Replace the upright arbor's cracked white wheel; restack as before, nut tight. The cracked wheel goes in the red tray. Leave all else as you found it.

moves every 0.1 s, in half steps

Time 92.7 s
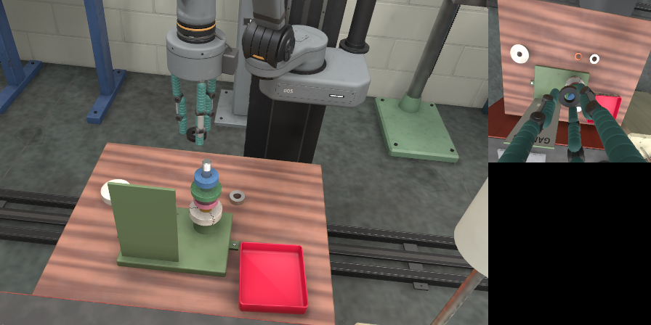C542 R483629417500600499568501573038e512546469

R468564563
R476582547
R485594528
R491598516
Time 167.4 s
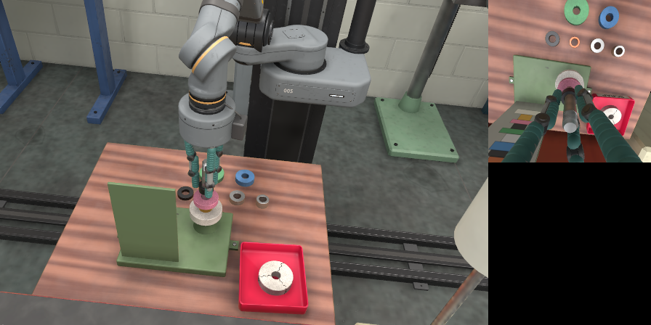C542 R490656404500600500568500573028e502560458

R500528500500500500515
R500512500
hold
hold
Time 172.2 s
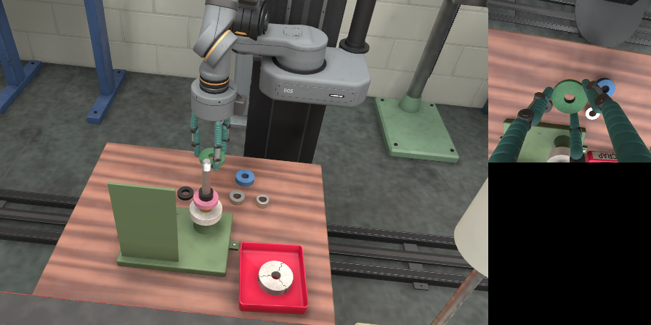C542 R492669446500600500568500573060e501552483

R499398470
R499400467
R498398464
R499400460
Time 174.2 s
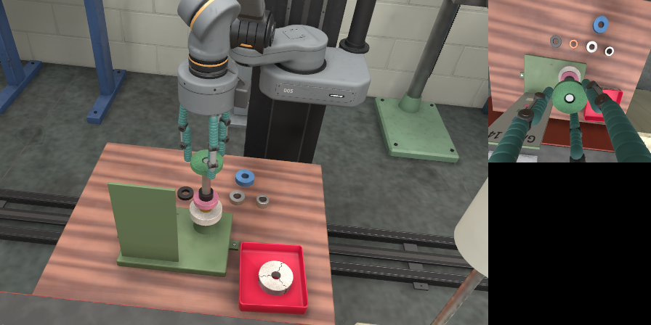C542 R491637404500600500568500573060e503556461

R500552500
R500572500
R500576500
R500560500
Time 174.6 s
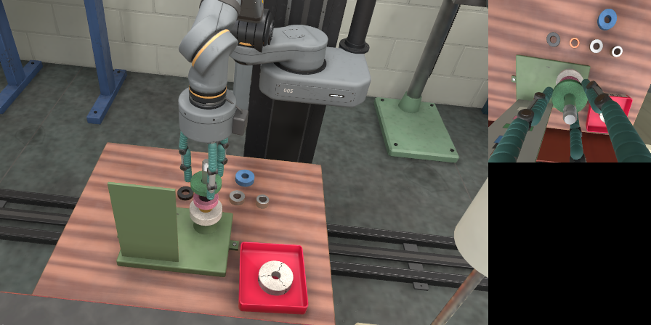C542 R490651404500600500568500573060e502559458

R500536500498500499515
R500516500
hold
hold
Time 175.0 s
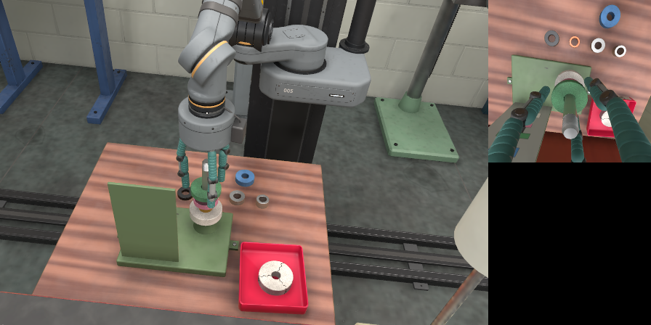C542 R491656404501600500568500573076e502561457

hold
hold
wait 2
R500474500
R500446500500500500472
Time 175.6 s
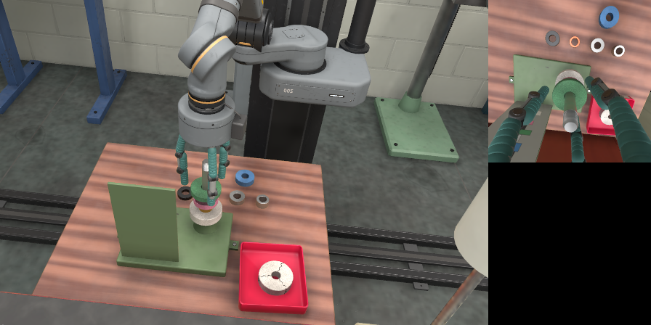C542 R490652404501600500568500573076e502560458

R502420501
R502408501
R509406504
R521416512
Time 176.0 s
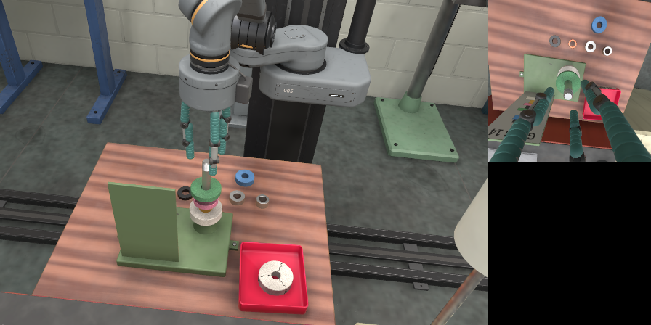C542 R492633404501600499568500573052e504555462

R547448531502500501500
R571484548
R583514556e527482556
R578532556
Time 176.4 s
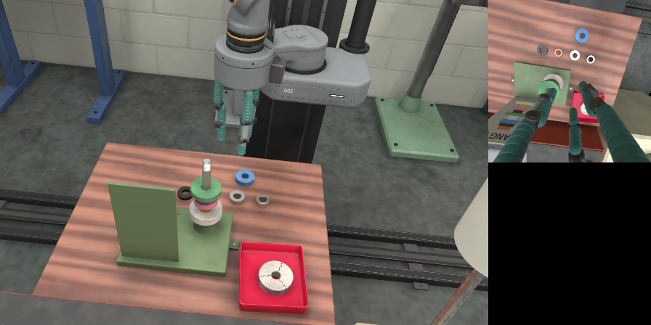C542 R505630413500600499568501573048e510549472

R567554547
R558572539
R544586528
R529594521
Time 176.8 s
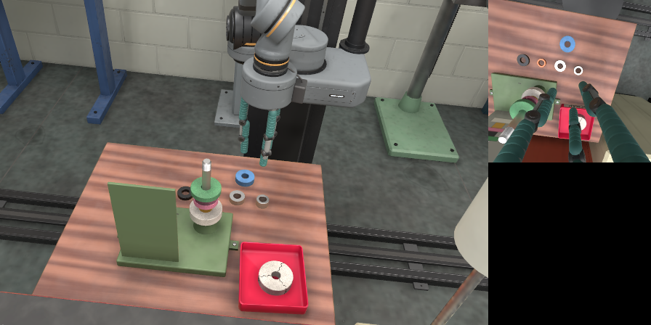C542 R518647422500600500568500573048e513549476

R521600515
R519602511
R519598511
R518596513e511540464
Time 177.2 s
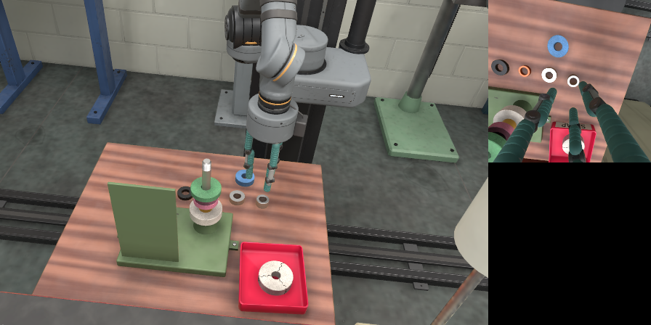C542 R523669425500600500568500573048e516554468

R513580509
R510558507
R505530503
R502510501
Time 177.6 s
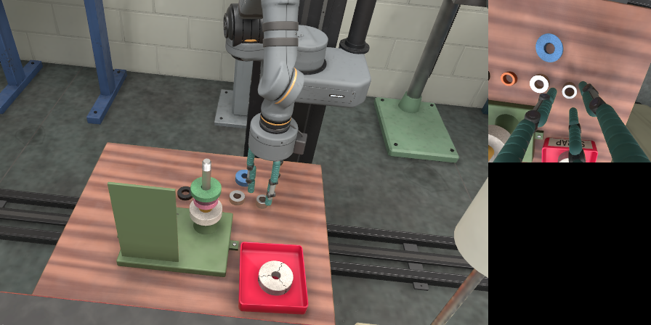C542 R524680426500600500568500573048e518560463

hold
hold
hold
hold
R500514500
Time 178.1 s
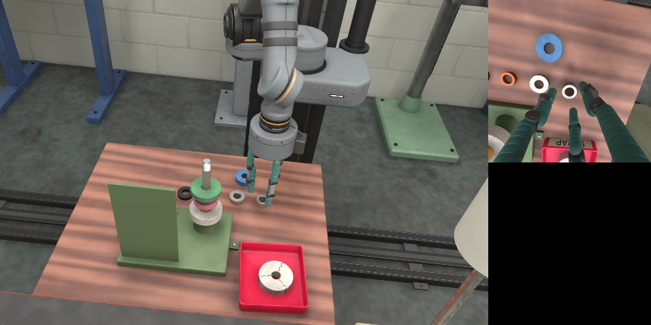C542 R524680426500600500568500573048e518560463

R500528500
R498534499
R498530499500500500475
R500518500
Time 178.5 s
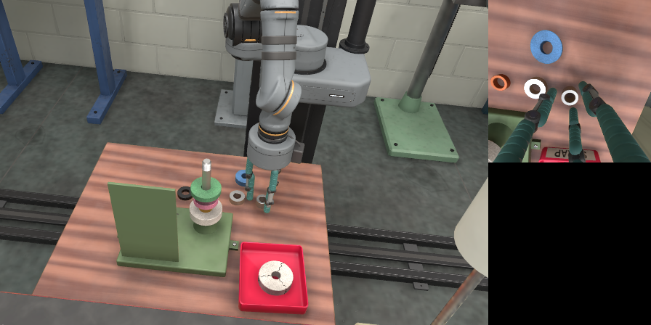C542 R524687426500600500568500573048e519564459

R500508500
hold
R500500500
hold
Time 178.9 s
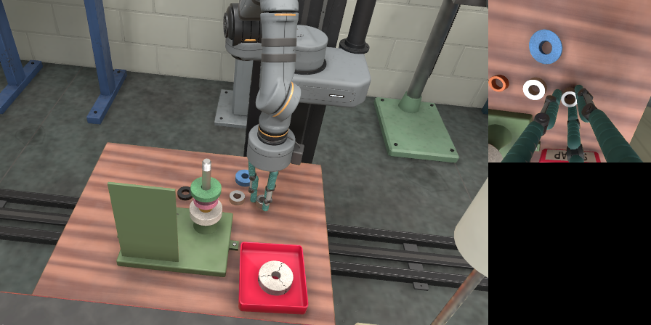C542 R524688426500600500568500573029e519565458

hold
R500500500500500500492
hold
hold
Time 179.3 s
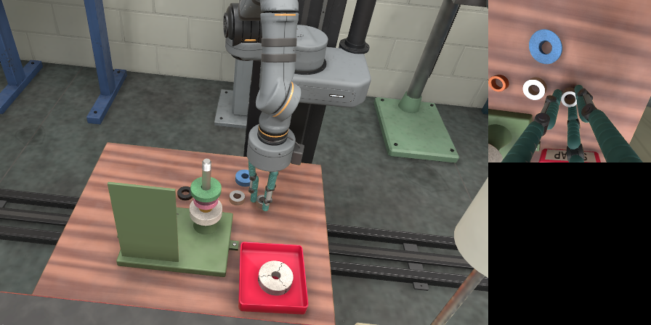C542 R524688426500600500568500573028e519565458

R500474500
R498446499
R494422498
R489408492
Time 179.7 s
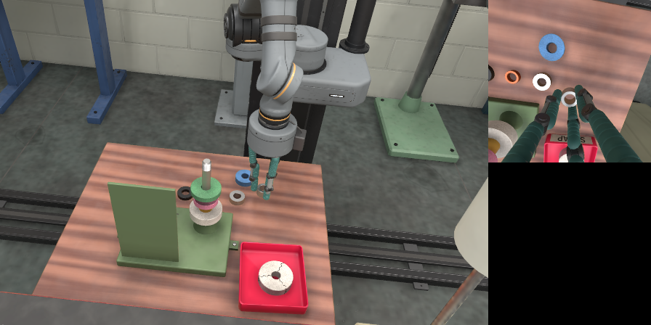C542 R523675425501600500568500573028e517559464

R480400486
R477400484
R476404483
R474404481
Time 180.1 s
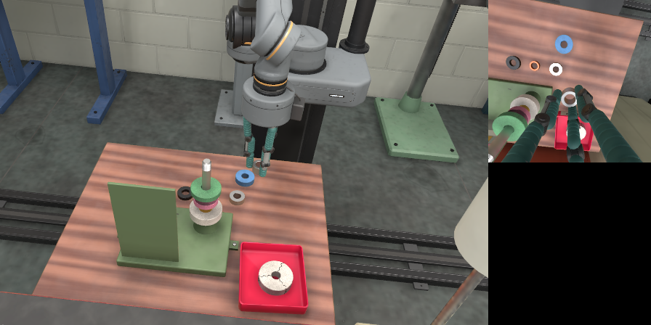C542 R518653422501600500568500573028e514551473

R471404479
R466408479
R456416472500500500504
R446426462
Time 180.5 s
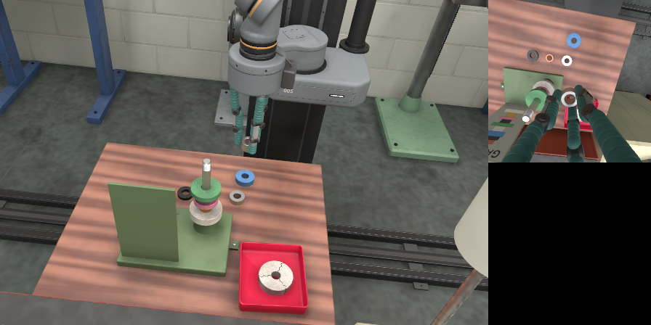C542 R510634417501600499568500573028e512548475

R433444453
R425462447
R424488448
R432510454
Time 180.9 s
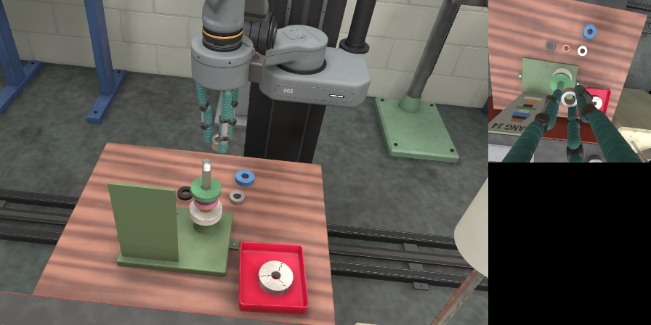C542 R494627406501600500568499573028e507551465

R456530472
R482540487e485518490
R497536498
R500528500499500502500
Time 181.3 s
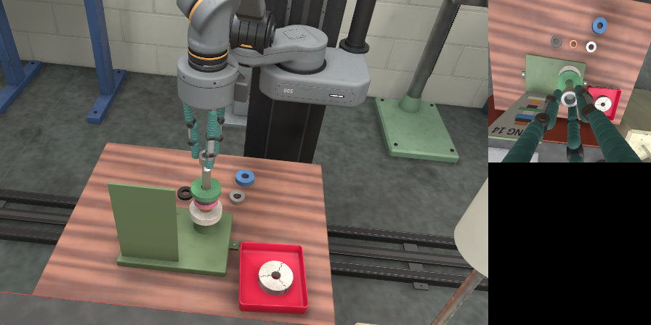C542 R490635404500600500568500573028e503556461

R500516500
hold
hold
R500520500
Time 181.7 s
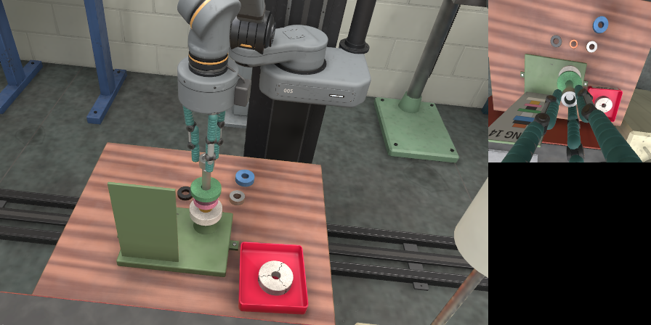C542 R490637404500600500568500573028e503556461

R500542500
R500560500
R501562498
R500550500
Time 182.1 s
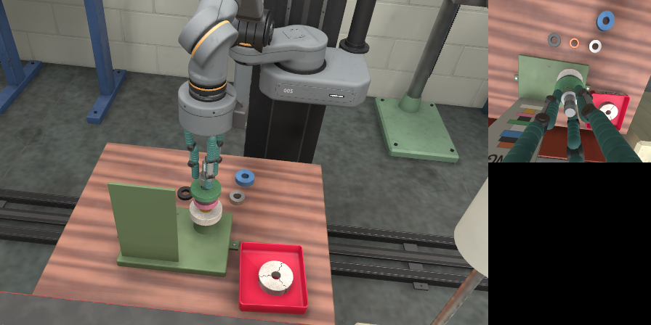C542 R490648404500600500568500573028e502558459

R500530500500500500515
R500512500
R500504500500500500500
R500500500
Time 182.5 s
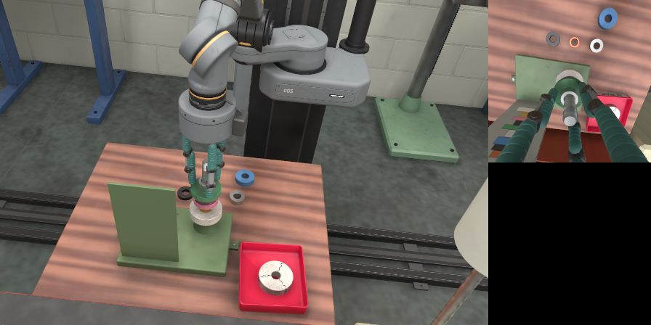C542 R491652404500600500568500573043e502559458

hold
hold
hold
R500472500
R500442500500500500522
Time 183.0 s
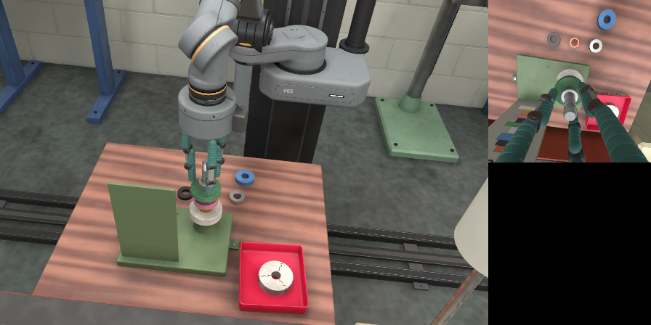C542 R490648403500600500568500573043e502559459

R500418503
R506410512
R521432537
R537466565
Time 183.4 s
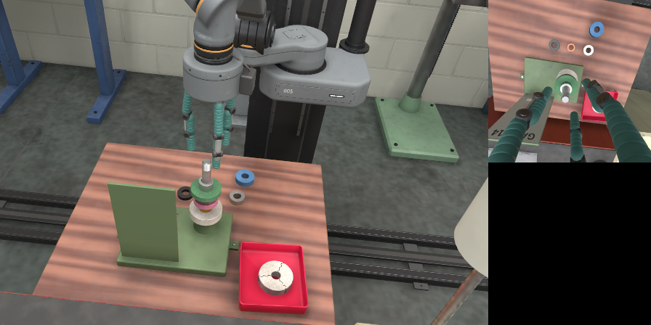C542 R493632409500600499568500573066e505553465

R545498586
R547522590
R545546586
R540564575
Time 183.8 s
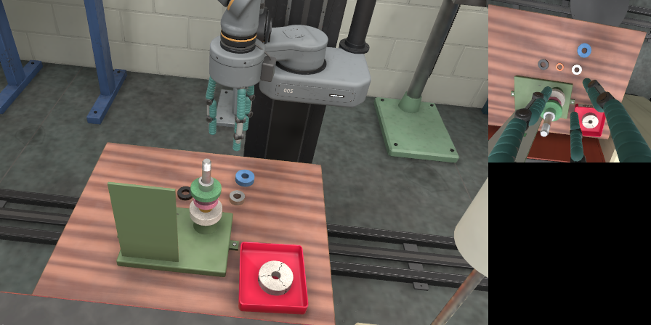C542 R503639427500600499568501573065e508547482

R534578563
R527588551
R523596543e500516493
R521598537
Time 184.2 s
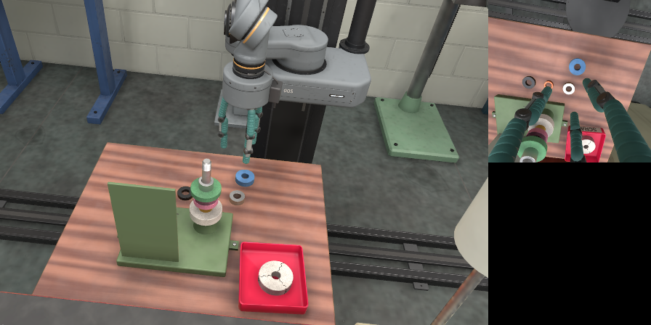C542 R509659438500600500568500573065e509547485

R519598538
R520594534
R516580529
R511558523
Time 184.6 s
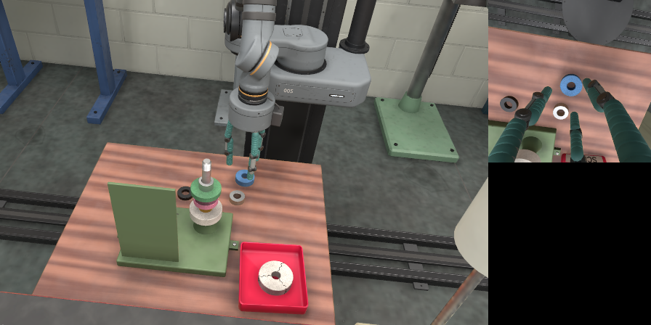C542 R513678445500600500568500573065e511553477

R505530513
hold
hold
hold
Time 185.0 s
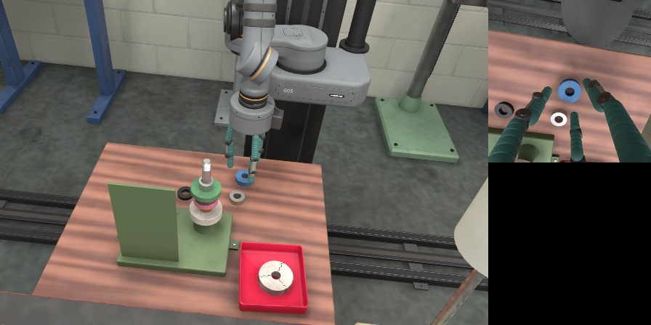C542 R514680446500600500568500573065e512555476

hold
hold
R501516498
R501530498
R501536498
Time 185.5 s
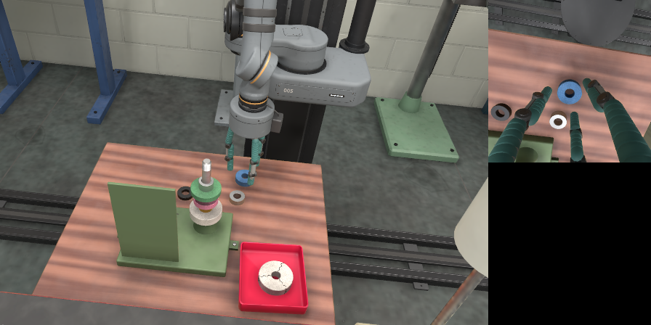C542 R514683446500600500568500573065e512557473

R500530500500500500475
R500518500
R500508500
hold
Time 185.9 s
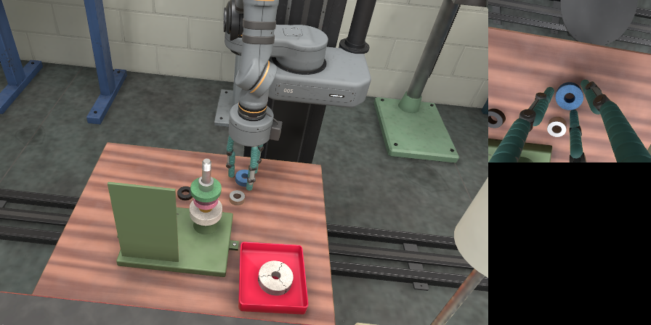C542 R514688446500600500568500573057e512560469

hold
hold
hold
R500500500500500500492
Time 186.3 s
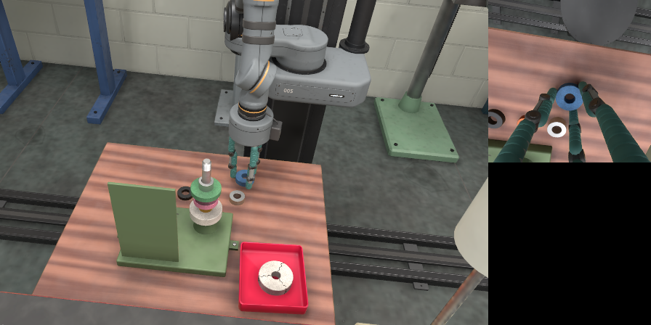C542 R514688446500600500568500573046e512560469

hold
hold
R498474499
R497444498
